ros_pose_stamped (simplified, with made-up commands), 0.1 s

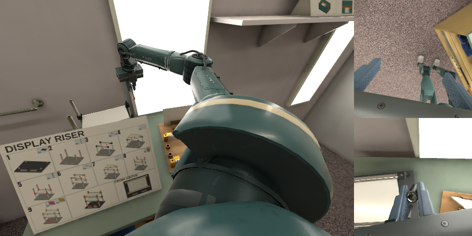R 563 -562 249, 30 -17 -94, -50 -87 0, 16. L 415 339 300, 0 0 -100, 0 -100 0, 110. Base. Head -64 38. Camera 68 -77 571, 34 -71 -62, -90 -44 0
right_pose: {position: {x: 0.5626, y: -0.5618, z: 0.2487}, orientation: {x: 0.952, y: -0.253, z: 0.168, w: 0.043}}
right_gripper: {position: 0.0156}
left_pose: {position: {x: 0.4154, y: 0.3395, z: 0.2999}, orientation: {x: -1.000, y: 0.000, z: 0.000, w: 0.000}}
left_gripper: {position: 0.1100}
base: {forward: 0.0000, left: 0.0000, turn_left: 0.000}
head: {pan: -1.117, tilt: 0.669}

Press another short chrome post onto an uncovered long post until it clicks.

right_pose: {position: {x: 0.5886, y: -0.5535, z: 0.2497}, orientation: {x: 0.949, y: -0.262, z: 0.168, w: 0.044}}
right_gripper: {position: 0.0000}
left_pose: {position: {x: 0.4151, y: 0.3394, z: 0.2998}, orientation: {x: -1.000, y: 0.000, z: 0.000, w: 0.000}}
base: {forward: 0.0001, left: 0.0000, turn_left: 0.000}
